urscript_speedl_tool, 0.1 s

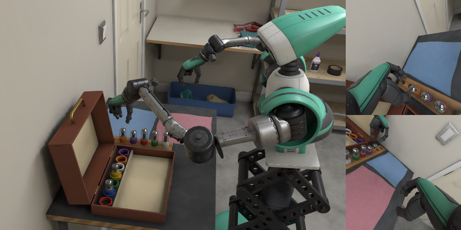R 124 752 1481, 1 100 0, -100 1 5, 36, tips 15 21 124, 24 72 125, 6 72 125, -10 40 66, -22 39 60. L -151 797 1229, 1 100 1, 73 0 -69, 36, tips 15 -22 124, 24 -72 125, 6 -72 125, -10 -40 66, -21 -39 60. Base. Camera 931, 3 53 85, 100 -6 0

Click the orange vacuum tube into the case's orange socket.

speedl(in_tool([0.000, 0.000, 0.000, 0.00, 0.00, 0.00]), a=5) # right
rq_move(158) # right
set_thumb([0.000, 0.000, 0.000]) # right
set_index([0.000, 0.000, 0.000]) # right
set_middle([0.000, 0.000, 0.000]) # right
set_ring([0.000, 0.000, 0.000]) # right
set_little([0.000, 0.000, 0.000]) # right
speedl(in_tool([-0.008, 0.012, 0.100, 0.00, 0.00, 0.00]), a=5) # left
rq_move(160) # left
set_thumb([0.000, 0.000, 0.000]) # left
set_index([0.000, 0.000, 0.000]) # left
set_middle([0.000, 0.000, 0.000]) # left
set_ring([0.000, 0.000, 0.000]) # left
set_little([0.000, 0.000, 0.000]) # left
set_base([0.000, 0.000, 0.00])
